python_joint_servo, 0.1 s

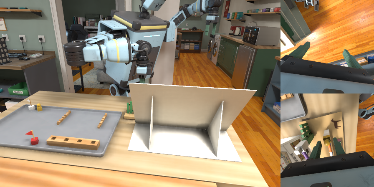R joints 91 72 -75 137 86 -93 28, 328 -298 992, 0 0 -100, -59 81 0, 39. L joints 19 119 19 109 124 -97 26, 347 430 1230, 0 0 -100, 0 100 0, 110. Torso joints 472. Base. Camera 918 -953 1339, -62 68 -40, 73 68 1
right.servo_j([1.596, 1.259, -1.302, 2.388, 1.505, -1.631, 0.490])
right.gripper.move(0.039)
left.servo_j([0.333, 2.078, 0.323, 1.899, 2.167, -1.699, 0.447])
left.gripper.move(0.110)
torso.move(0.472)
base.move(0.000, 0.000, 0.000)

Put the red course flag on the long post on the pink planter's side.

right.servo_j([1.656, 1.277, -1.243, 2.390, 1.604, -1.694, 0.479])
